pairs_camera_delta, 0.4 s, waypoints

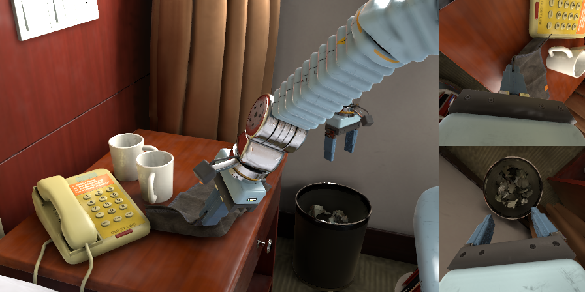R 350 16 1255, 0 90 45, -81 26 -53, 80. L -16 121 746, -45 69 57, -36 -72 59, 3. Camera 1007, 1 -90 -44

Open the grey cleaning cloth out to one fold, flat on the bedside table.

R: position x=+0 y=+0 z=+0 | L: position x=+11 y=+21 z=-12 rotation rx=+8.2 ry=-11.7 rz=-10.8 grip=-2
